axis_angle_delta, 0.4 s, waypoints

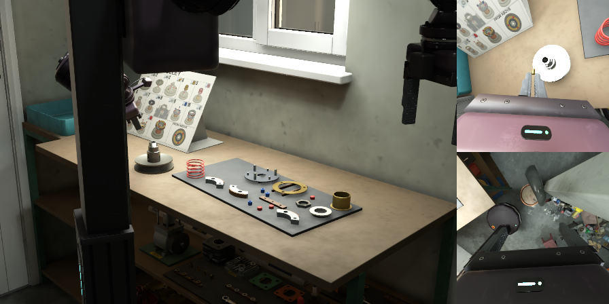R 343 -495 1227, 0 0 -100, 0 -100 0, 110. L 83 628 958, 36 45 -81, 12 -89 -44, 7. Base. Camera -236 -1201 1466, 31 90 -31, 94 -33 0

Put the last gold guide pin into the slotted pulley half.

right position: 0.0 0.0 0.0; rotation: -0.45 -0.88 -0.12 0.1
left position: -0.9 -1.9 -5.0; rotation: -0.56 -0.76 0.34 29.3; gripper: 0.0
base: 0.0 0.0 0.0
